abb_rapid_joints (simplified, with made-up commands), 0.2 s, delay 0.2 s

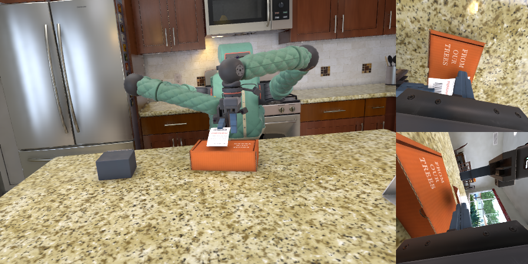R joints 110 32 -111 115 19 -82 15, 875 -65 1046, 98 -12 -17, 17 -2 98, 0. L joints 116 12 -114 62 -60 86 -53, 952 -13 1056, 0 0 -100, 99 -13 0, 0. Torso joints 517. Base. Camera 1951 -3 1307, -96 -14 -24, -12 99 -8
T_ROB_R: MoveAbsJ [110.1,32.4,-110.8,114.7,19.3,-82.4,14.6], v10, fine, tool0;
T_ROB_R: g_MoveTo 0.0;
T_ROB_L: MoveAbsJ [115.6,11.5,-113.9,62.5,-59.8,86.2,-52.8], v10, fine, tool0;
T_ROB_L: g_MoveTo 0.0;
Set_torso [516.9];
Set_base [0.0,0.0,0.0];

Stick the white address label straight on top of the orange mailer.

T_ROB_R: MoveAbsJ [108.1,32.3,-111.6,115.5,16.9,-83.4,16.0], v100, fine, tool0;
T_ROB_L: MoveAbsJ [113.8,7.5,-113.3,59.1,-60.0,85.8,-51.2], v200, fine, tool0;
T_ROB_L: g_MoveTo 0.2;
